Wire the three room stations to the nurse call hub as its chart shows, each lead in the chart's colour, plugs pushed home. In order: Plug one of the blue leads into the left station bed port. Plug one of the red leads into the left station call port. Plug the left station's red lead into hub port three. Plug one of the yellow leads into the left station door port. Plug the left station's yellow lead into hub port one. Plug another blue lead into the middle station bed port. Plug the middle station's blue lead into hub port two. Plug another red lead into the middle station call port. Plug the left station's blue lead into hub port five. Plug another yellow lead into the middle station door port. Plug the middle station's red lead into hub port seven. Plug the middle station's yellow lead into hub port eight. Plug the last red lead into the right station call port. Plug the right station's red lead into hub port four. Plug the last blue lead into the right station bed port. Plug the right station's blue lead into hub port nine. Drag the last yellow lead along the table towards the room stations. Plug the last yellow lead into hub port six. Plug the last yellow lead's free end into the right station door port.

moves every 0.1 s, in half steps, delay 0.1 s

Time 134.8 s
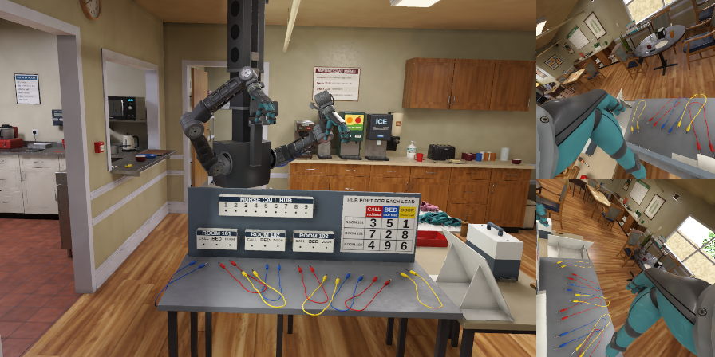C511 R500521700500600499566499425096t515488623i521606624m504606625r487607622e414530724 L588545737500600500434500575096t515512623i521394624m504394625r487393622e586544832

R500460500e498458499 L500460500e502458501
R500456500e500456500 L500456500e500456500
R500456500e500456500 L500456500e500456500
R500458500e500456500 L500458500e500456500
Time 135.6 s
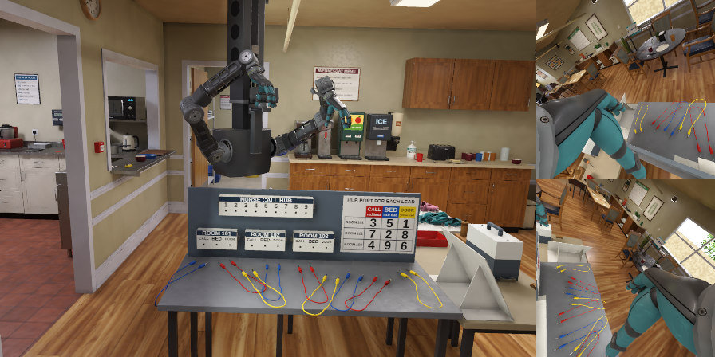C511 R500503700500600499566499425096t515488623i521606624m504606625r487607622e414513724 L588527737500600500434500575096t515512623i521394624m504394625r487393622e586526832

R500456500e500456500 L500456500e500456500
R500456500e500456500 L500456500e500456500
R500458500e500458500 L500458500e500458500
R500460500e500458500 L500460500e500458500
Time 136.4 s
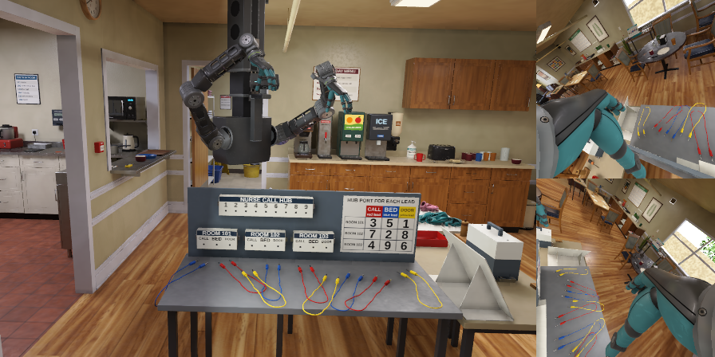C511 R500485700500600499566499425096t515488623i521606624m504606625r487607622e414495724 L588509737500600500434500575096t515512623i521394624m504394625r487393622e586508832

R500458500e500458500 L500458500e500458500
R500458500e500458500 L500458500e500458500
R500460500e498458499 L500458500e500458500
R500460500e498458499 L500458500e500458500
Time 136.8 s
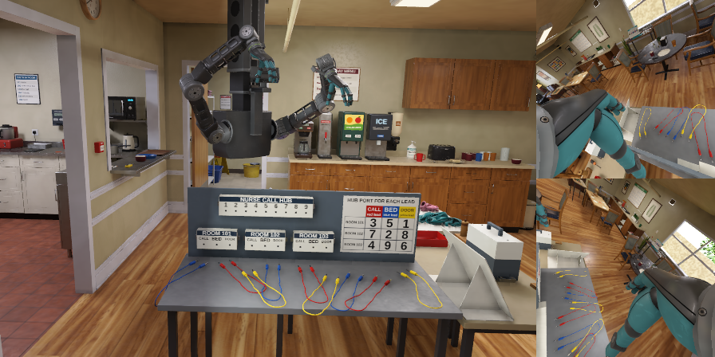C511 R500476700500600499566499425096t515488623i521606624m504606625r487607622e414486724 L588501737500600500434500575096t515512623i521394624m504394625r487393622e586500832

R500456500e500456500 L500458500e500458500
R500458500e500458500 L500460500e502458501
R500466500e497460497 L500466500e503462503
R500474500e494468495 L500474500e506466502
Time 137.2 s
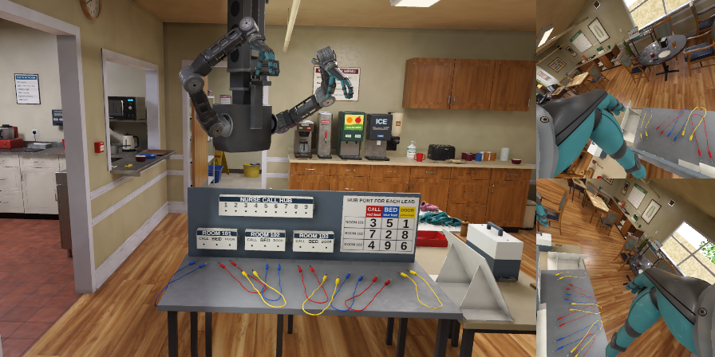C511 R500468700500600499566499425096t515488623i521606624m504606625r487607622e414478724 L588492737500600500434500575096t515512623i521394624m504394625r487393622e586491832

R500482500e497478497 L500482500e504478501
R500490500e498488499 L500490500e500488500
hold
hold
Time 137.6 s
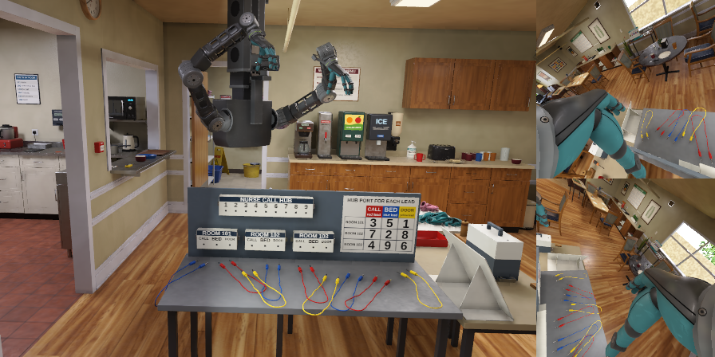C511 R500464700500600499566499425096t515488623i521606624m504606625r487607622e413473723 L588488737500600500434500575096t515512623i521394624m504394625r487393622e587486832

hold
L500498500
B501499496
B504497490
B507494482
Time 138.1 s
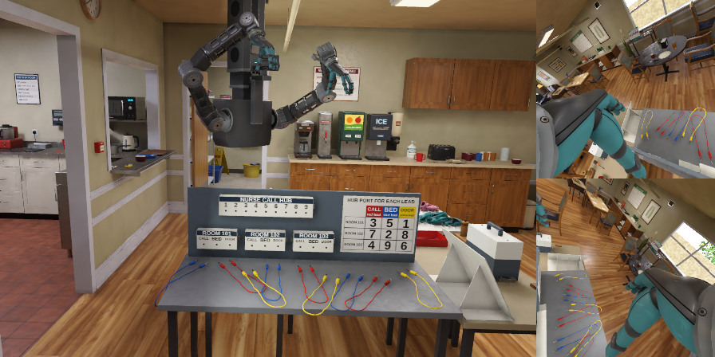C511 R500464700500600499566499425096t515488623i521606624m504606625r487607622e413473723 L588488736500600500434500575096t515512623i521394624m504394625r487393622e587486832

B509491475
B512489468
B516487461
B520485454
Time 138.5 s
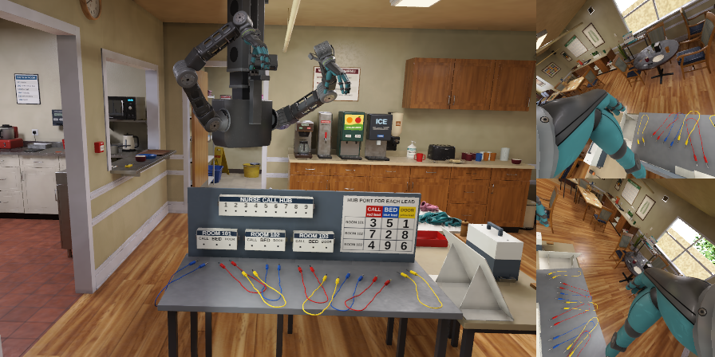C511 R491464693500600499561499421096t515488623i521606624m504606625r487607622e406473723 L581488724500600500439500579096t515512623i521394624m504394625r487393622e586486819

B523483447
B527482441
B531480436
B536479431
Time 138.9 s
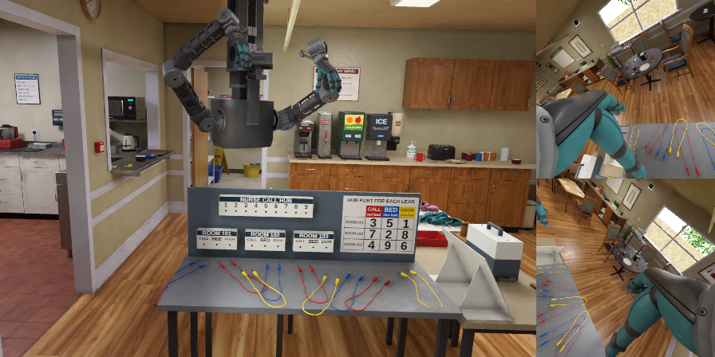C511 R472464680500600499549499413096t515488623i521606624m504606625r487607622e392473722 L565488698500600500451500587096t515512623i521394624m504394625r487393622e584486791

B540480426
B545481422
B548481419
B552483416
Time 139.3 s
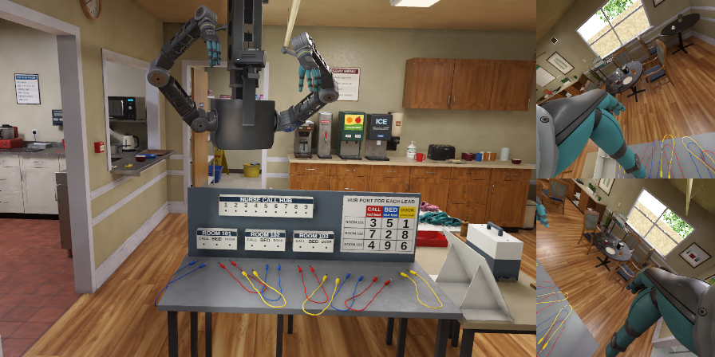C511 R445464665500600499530499405096t515488623i521606624m504606625r487607622e375473722 L540488663500600500470500595096t515512623i521394624m504394625r487393622e577486750

B555486413
B557489411
B559492411
B560496411
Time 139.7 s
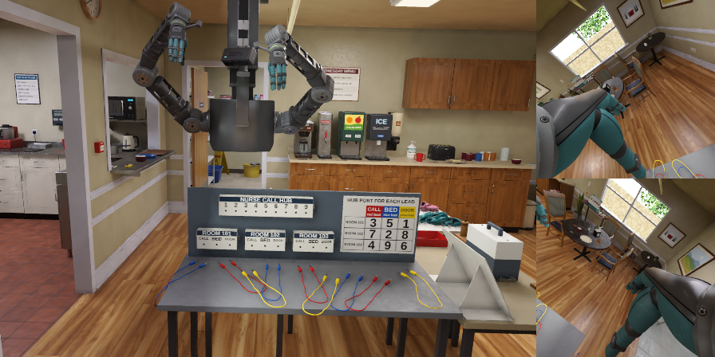C511 R413464652500600499506499400096t515488623i521606624m504606625r487607622e359473724 L505488626500600500494500600096t515512623i521394624m504394625r487393622e563486702

B560500411
B559504411
B556507413
B554510415
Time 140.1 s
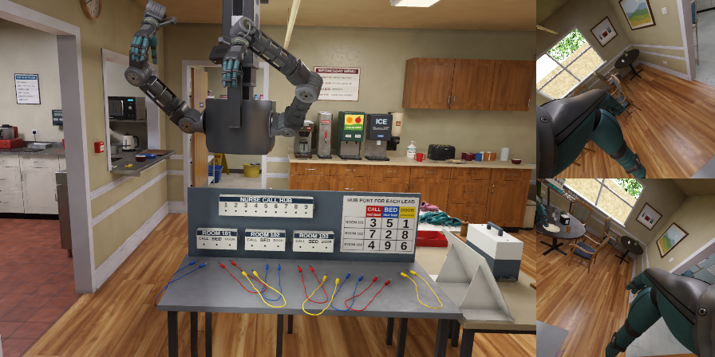C511 R381464645500600499477499403096t515488623i521606624m504606625r487607622e350473731 L462488595500600500523500597096t515512623i521394624m504394625r487393622e536486646

B550513418
B547516421
B542517425
B538517430
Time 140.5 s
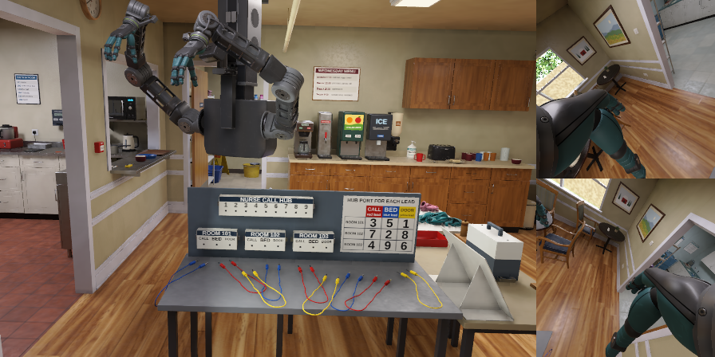C511 R363464647500600499458499409096t515488623i521606624m504606625r487607622e349473736 L432488581500600500542500591096t515512623i521394624m504394625r487393622e518486621

B534517435
B529517441
B525516447
B521515453
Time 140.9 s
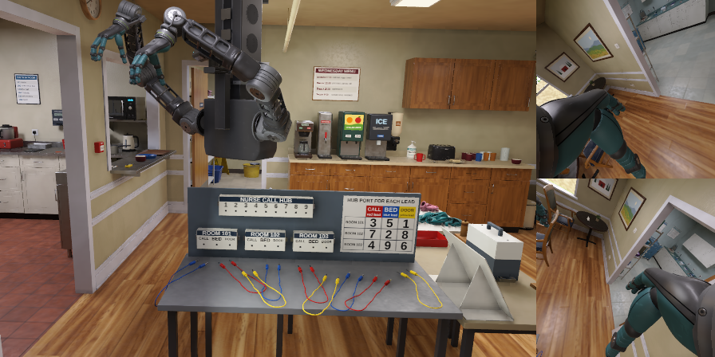C511 R350464652500600499442499419096t515488623i521606624m504606625r487607622e353473742 L405488575500600500558500581096t515512623i521394624m504394625r487393622e498486597

B517513459
B513511466
B510508474
R500500500 B507506481
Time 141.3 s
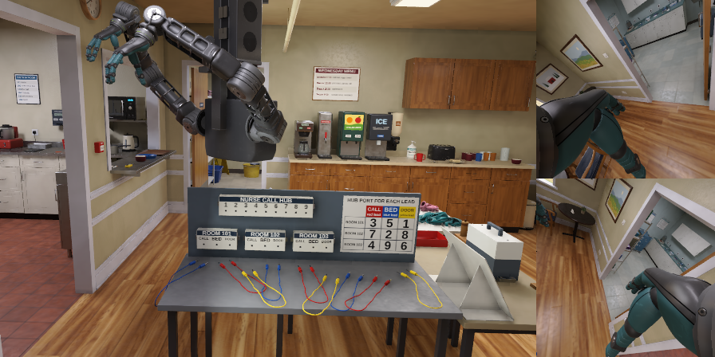C511 R343464658499600499432499427096t515488623i521606624m504606625r487607622e358473747 L389488574500600500568500574096t515512623i521394624m504394625r487393622e484486585

B504504489
hold
hold
hold
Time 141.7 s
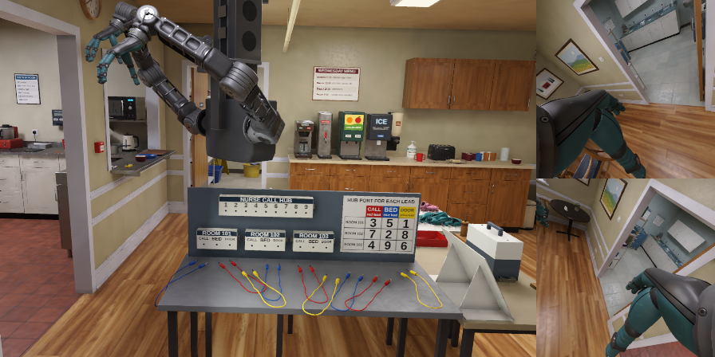C511 R342464660499600500429499429096t515488623i521606624m504606625r487607622e360473748 L384488575500600500570500571096t515512623i521394624m504394625r487393622e479486582

hold
hold
L498502499
L494510501501502498500
L487524500500504497500
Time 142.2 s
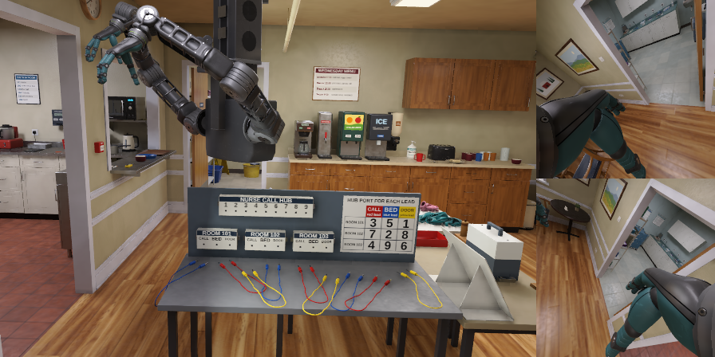C511 R342464660499600500430499429096t515488623i521606624m504606625r487607622e360473748 L384488575500600500570500571096t515512623i521394624m504394625r487393622e480486582

L478540498501508496500
L471558497502512494500
L466576498504514493500
L459592500505518491500
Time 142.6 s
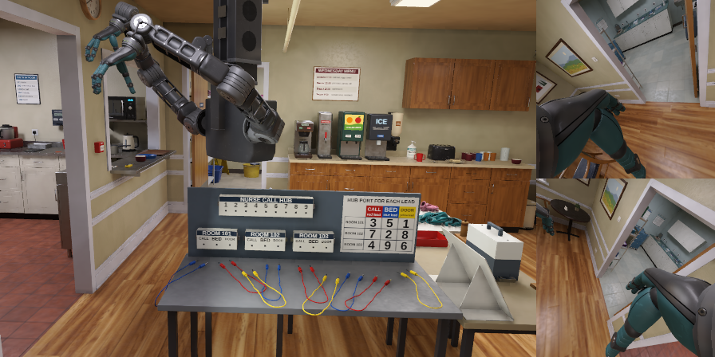C511 R342464660499600500430499429096t515488623i521606624m504606625r487607622e360473748 L379500574504600501576496565096t515512623i521394624m504394625r487393622e476492580

L455608504506520489500
L451622509506522489500
L452638515506526489500
L454650522509528489500
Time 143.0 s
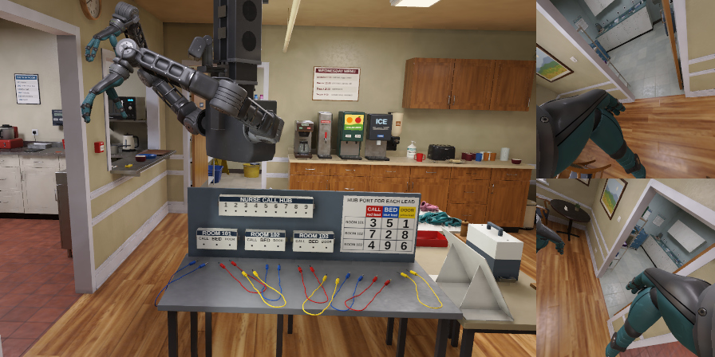C511 R342464660499600500430499429096t515488623i521606624m504606625r487607622e360473748 L371521576511599504583488554096t515512623i521394624m504394625r487393622e471500579

L458664533510530490500
L463672542512532492500
L470682553512534492500e473608501
L478686565514534493500
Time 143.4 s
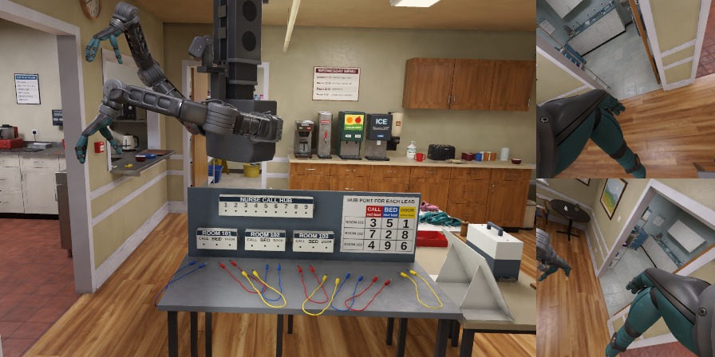C511 R342464660499600500430499429096t515488623i521606624m504606625r487607622e360473748 L363554583520598508592478533096t515512623i521394624m504394625r487393622e465517577

L486688577515534494500
L494684589518534497500
L504682602520534498500
L515678611521534499500e502616533
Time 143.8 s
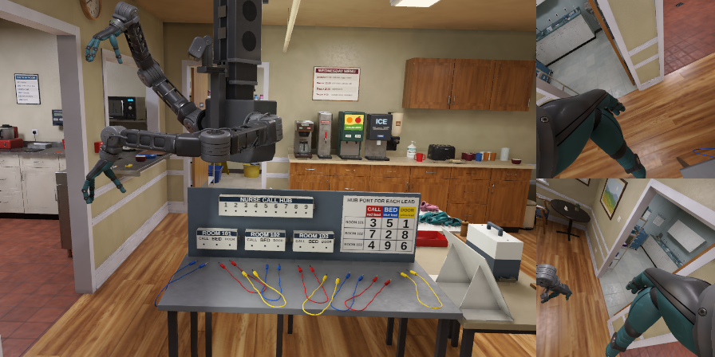C511 R342464660499600500430499429096t515488623i521606624m504606625r487607622e360473748 L360593599527596513596472507096t515512623i521394624m504394625r487393622e460539580

L524668618522532502500e507616539
L531656626522528505500e514610543
L537642631522526505500e517600545
L541628632521526507500e521594551
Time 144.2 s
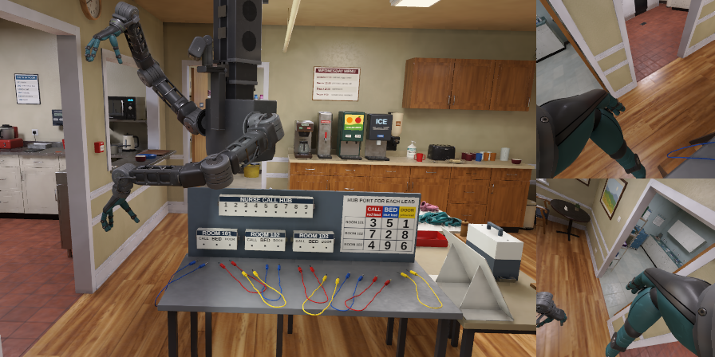C511 R342464660499600500430499429096t515488623i521606624m504606625r487607622e360473748 L366626625529593521595474482096t515512623i521394624m504394625r487393622e461562588

L546612633522522508500e524588553
L548598630521520509500e528580554
L549584626519516508500e529570553
L547570619519514508500e529562553
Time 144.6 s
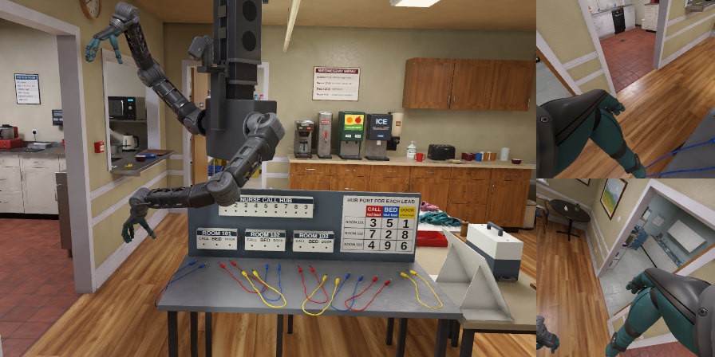C511 R342464660499600500430499429096t515488623i521606624m504606625r487607622e360473748 L375649652528591530592483464096t515512623i521394624m504394625r487393622e466580598

L546556611519512508500e529554550
L542546600516510508500e527546546
L537536587514508509500e525538542
L531526575511506506500e521532538
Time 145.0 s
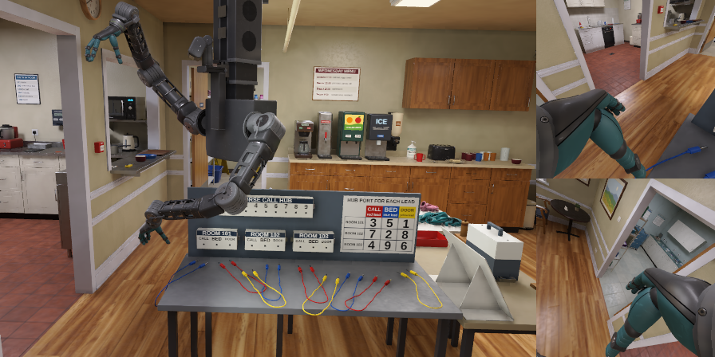C511 R342464660499600500430499429096t515488623i521606624m504606625r487607622e360473748 L384660675526589538589493455096t515512623i521394624m504394625r487393622e471591609

L526518560509504505500
L520512545507504504500
L513508531506502502500
L509506518
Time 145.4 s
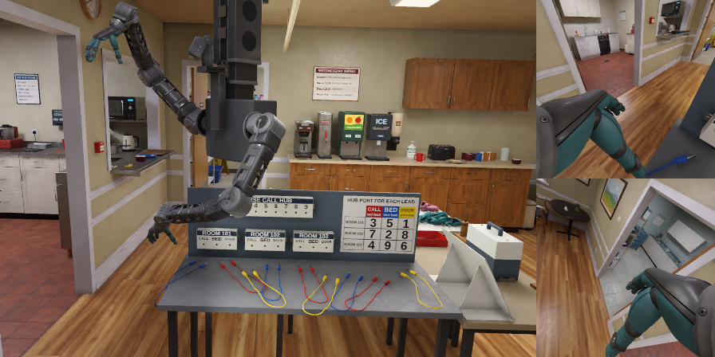C511 R342464660499600500430499429096t515488623i521606624m504606625r487607622e360473748 L389663686525587543588499452096t515512623i521394624m504394625r487393622e475596615

L503502505502500501500
L500500500
hold
hold
hold
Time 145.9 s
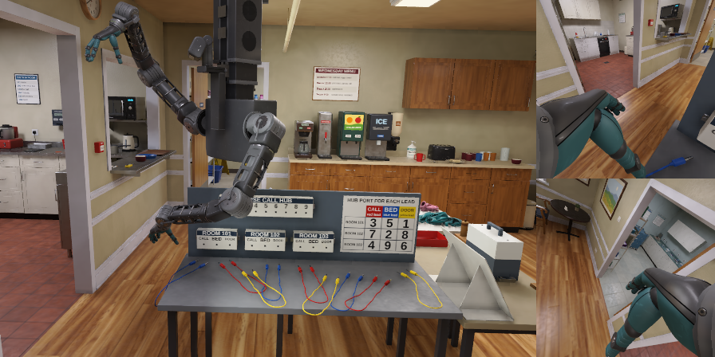C511 R342464660499600500430499429096t515488623i521606624m504606625r487607622e360473748 L390664688524587544588500452096t515512623i521394624m504394625r487393622e476597616

Li499500500m500510500r500504501
Li497500500m500534493r500524499
Li495500500m501555471r501558481
Li495500500m502549457r502559455
Lm502527462r503538450
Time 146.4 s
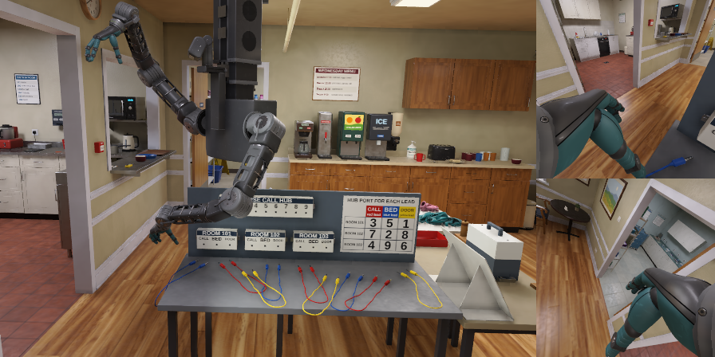C511 R342464660499600500430499429096t515488623i521606624m504606625r487607622e360473748 L390664688524587544588500452079t515512623i517395624m505441608r488438613e476597616

Lm501508480
Lm500502493
Lm500500495r500500494
Lm500500496r500499496
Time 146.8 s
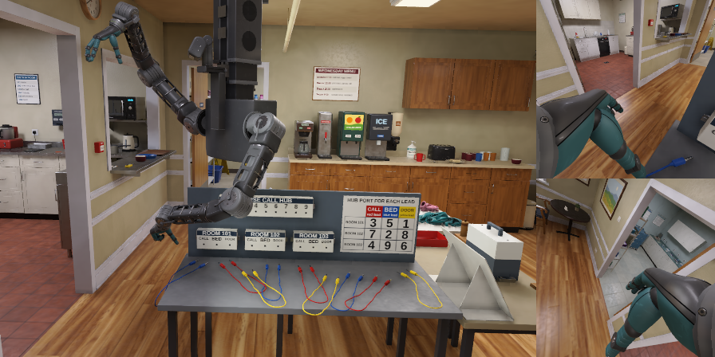C511 R342464660499600500430499429096t515488623i521606624m504606625r487607622e360473748 L390664688524587544588500452071t515512623i515395624m506457579r490461570e476597616

hold
hold
L529520509t500490501i500516501
L557540516t500488501i500517498
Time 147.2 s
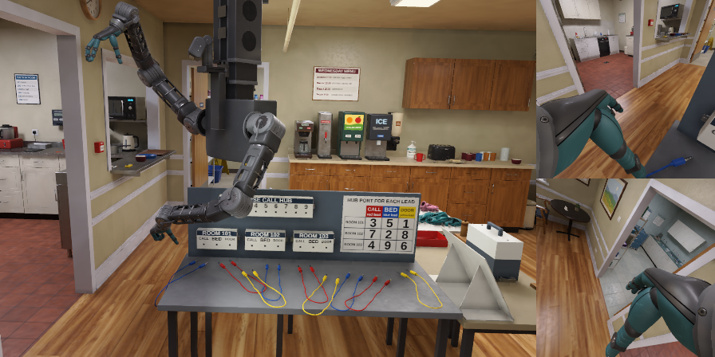C511 R342464660499600500430499429096t515488623i521606624m504606625r487607622e360473748 L390664688524587544588500452071t515512623i515395624m506457575r490460566e476597616

L577554522t500487500i500515495
L573550521t500490497i501514483
L572550520t500489490i501511485
L573552518t500487484i501510490
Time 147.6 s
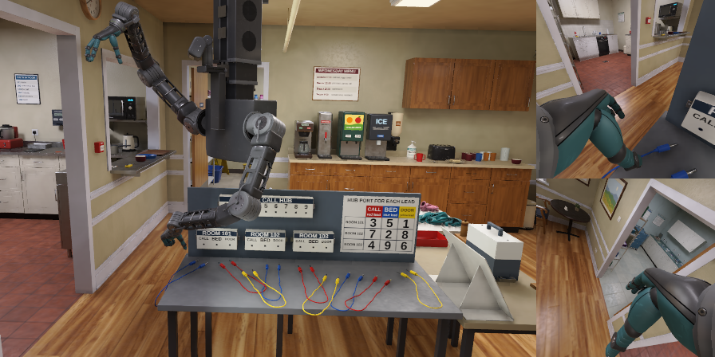C511 R342464660499600500430499429096t515488623i521606624m504606625r487607622e360473748 L403672692524587544588500452045t515497623i515417618m506457575r490460566e485601616

L573552521t500491486i501509498
L572550520t501489491i501505500
L572550520t502490497i501505500
L567548519t500496500i500503499m500500499
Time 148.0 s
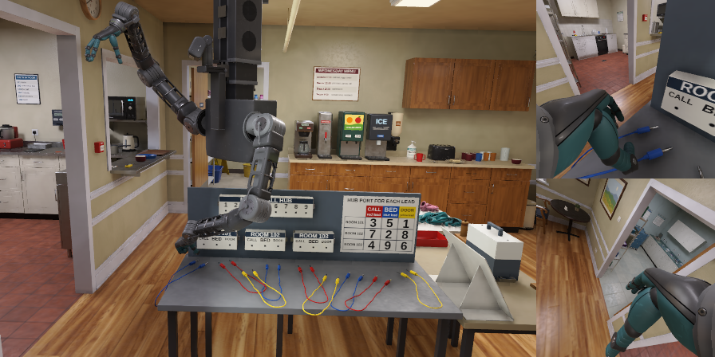C511 R342464660499600500430499429096t515488623i521606624m504606625r487607622e360473748 L418683696524587544588500452025t516483608i517429608m506457575r490460566e495604618

L545532514t500494498i501511496m500500497r500500498
L521514507t500499500i500501500m500500499r500501500
L503504500t501497500m500500501r500500501
Lr500500501
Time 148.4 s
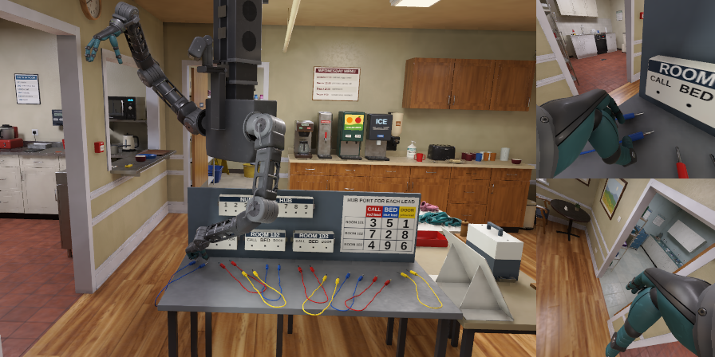C511 R342464660499600500430499429096t515488623i521606624m504606625r487607622e360473748 L428690699524587544588500452013t516475606i518436606m506457573r490460565e501605620

L500500500
hold
hold
hold
L501524511
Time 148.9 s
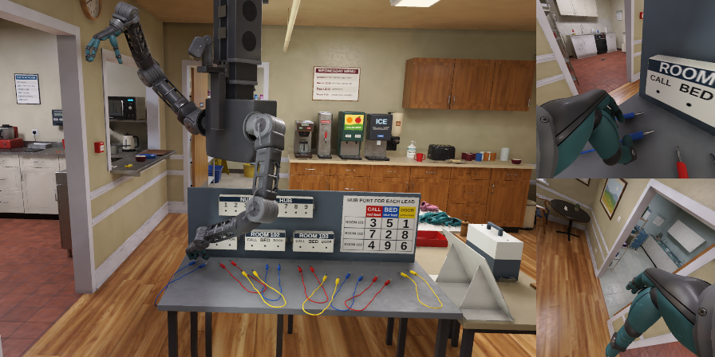C511 R342464660499600500430499429096t515488623i521606624m504606625r487607622e360473748 L428690699524587544588500452014t517474607i517432608m506457574r490460566e501605620

L501548521500498500500
L502558525
L500550518
L502540510
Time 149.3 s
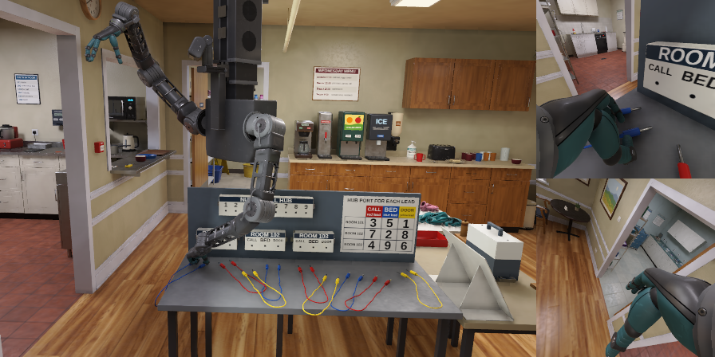C511 R342464660499600500430499429096t515488623i521606624m504606625r487607622e360473748 L428699702524586544588500452014t517474607i517432608m506457574r490460566e498606625

L502530507
L500526503
L499522502
L502514501
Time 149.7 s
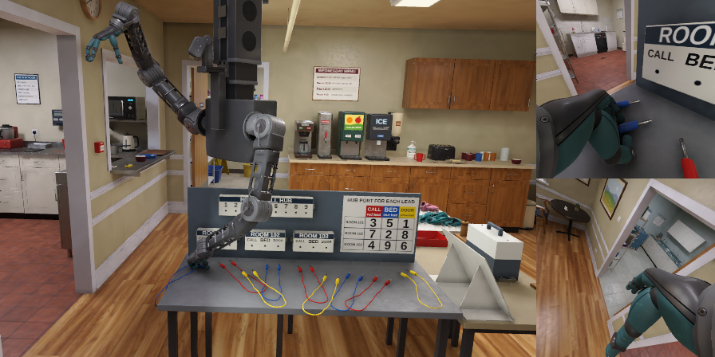C511 R342464660499600500430499429096t515488623i521606624m504606625r487607622e360473748 L428705704524587544588500452014t518474607i517432608m506457574r490460566e495607631

hold
hold
L504504501
L504500501t499495499i500504499m500500499r500500499
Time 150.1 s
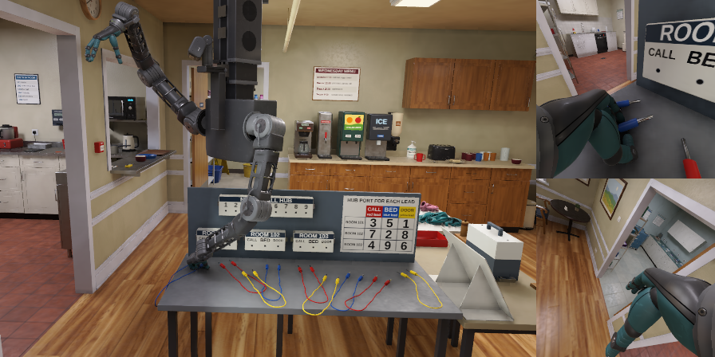C511 R342464660499600500430499429096t515488623i521606624m504606625r487607622e360473748 L428705704524587544588500452014t519474606i518433607m506457574r490460566e494607632

L504498501t500487496i502511496m500500497r500500497
Lt501480491i503518491
Lt502480490i504518490m500500497r500500497
Lt502485493i503514493m500500497r500500497
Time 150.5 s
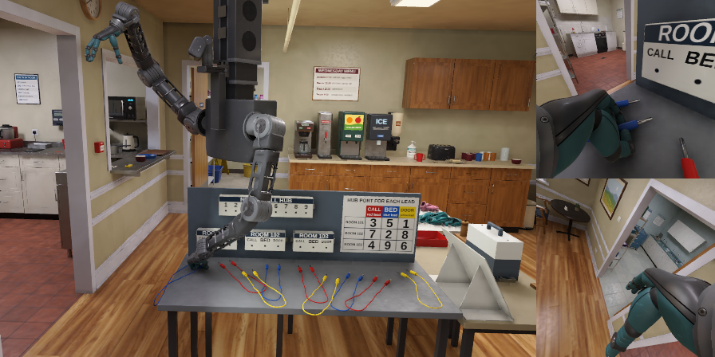C511 R342464660499600500430499429096t515488623i521606624m504606625r487607622e360473748 L428705704524587544588500452002t518465604i518440605m506457571r490460564e495607631

Lt501489496i502511496m500500497r500500497
Lt500494497i501507497m500500497r500500497
Lt500496497i501506497m500500497r500500497
Lm500500497
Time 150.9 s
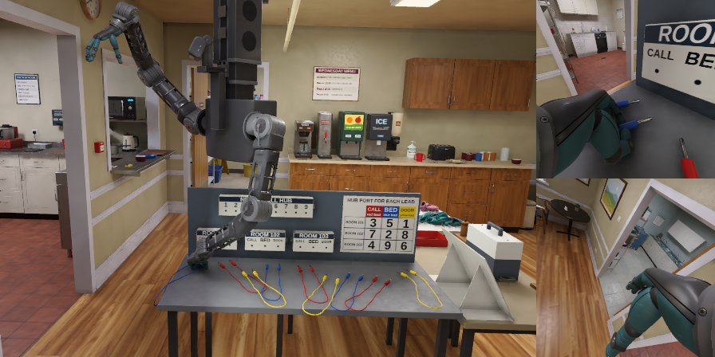C511 R342464660499600500430499429096t515488623i521606624m504606625r487607622e360473748 L428705704524587544588500452001t518464605i518440606m506457568r490460560e495607631

Lt500492497i501509497m500500497r500499497
hold
L500498500m500499498
L500484497t501491496i502509496r500499499e501496480
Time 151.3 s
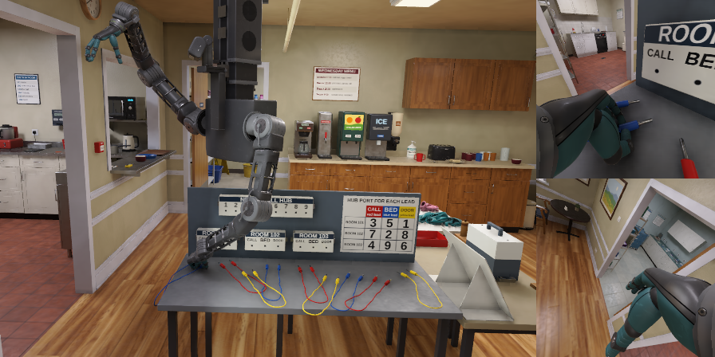C511 R342464660499600500430499429096t515488623i521606624m504606625r487607622e360473748 L428705704524587544588500452001t518465605i518440607m506457564r490459557e495607631

L499468494
L502450488
L509440489500498500500m500499499r500499500
L519446492500486500500
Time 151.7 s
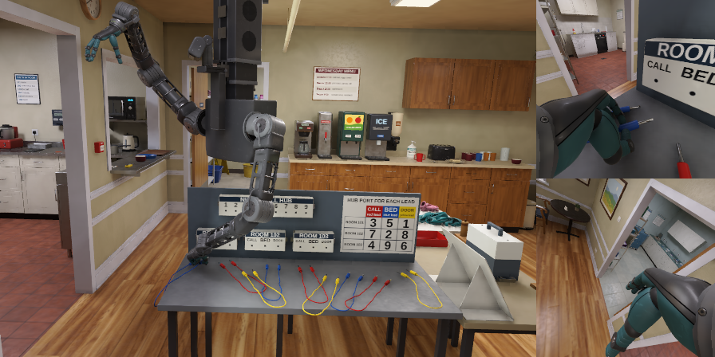C511 R342464660499600500430499429096t515488623i521606624m504606625r487607622e360473748 L429697702524587544588500452001t518465605i519440607m506456563r490458556e497606626

L528458500501472498500
L538464511503464500500t500490495i501510495
L540466512502464501500t501488493i502512493
L539466509500464500500t501485492i502514492
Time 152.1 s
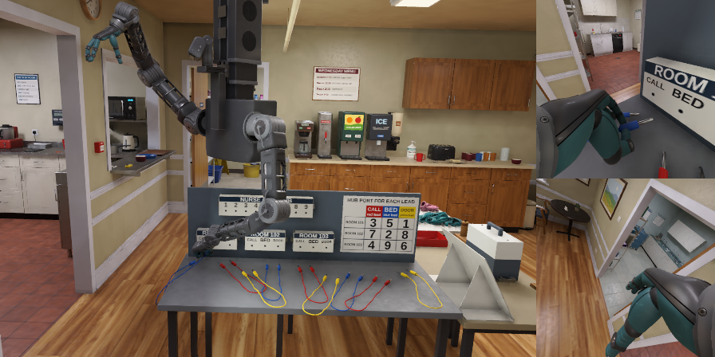C511 R342464660499600500430499429096t515488623i521606624m504606625r487607622e360473748 L434688703515586548595500470002t518464605i518440607m506455562r490457556e513606625

L541468507500464500500t502483490i503516490
L538474513500466500500t502481489i500518488
L532484518500470500500t505479486i498518487
L517498532500482500500
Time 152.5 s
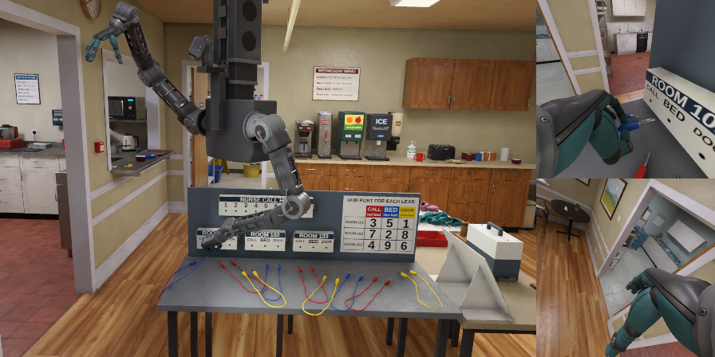C511 R342464660500600500430499429096t515488623i521606624m504606625r487607622e360473748 L442682705503586551600500494001t517464606i520441607m506455562r490457556e535604639

L509510539
L501512530497498500500t503482489i504517489
L501506514t502486492i503514492m500500499r500499499
Lt501490495i502510494
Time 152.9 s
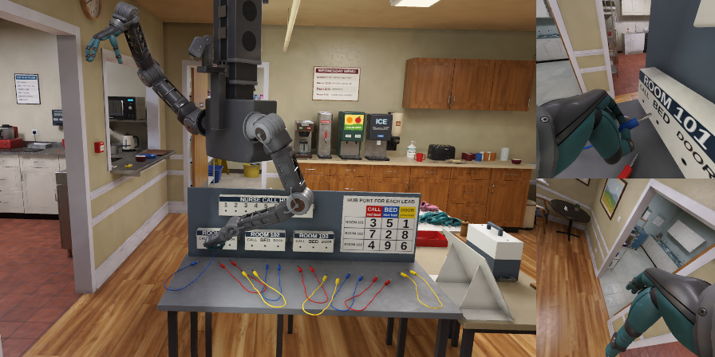C511 R342464660499600500430499429096t515488623i521606624m504606625r487607622e360473748 L443683711500587550600500500001t519464605i518441607m506455562r490457556e540602650

Lt501492496i502508495
hold
Lm500500501
hold
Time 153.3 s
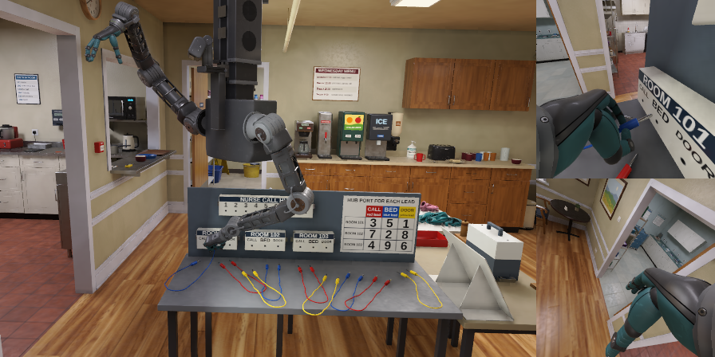C511 R342464660499600500430499429096t515488623i521606624m504606625r487607622e360473748 L443683711500587550600500500001t519464605i519440607m506455561r490456555e540602651

hold
L500508503
L501514506
L502518507
L502518507
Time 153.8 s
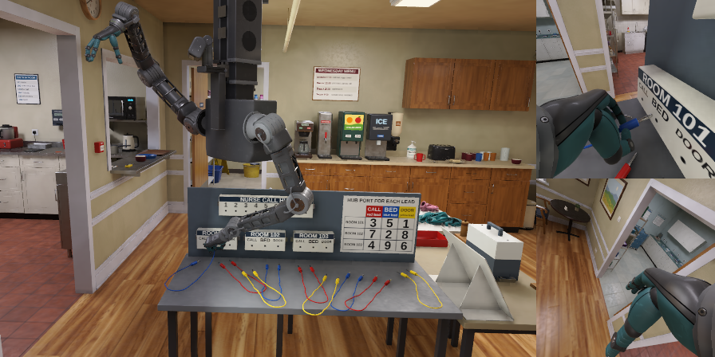C511 R342464660499600500430499429096t515488623i521606624m504606625r487607622e360473748 L443685712500587550600500500001t519464605i519440607m506455562r490456555e539602652

L502518507
L502516507
L501510508
L502504510
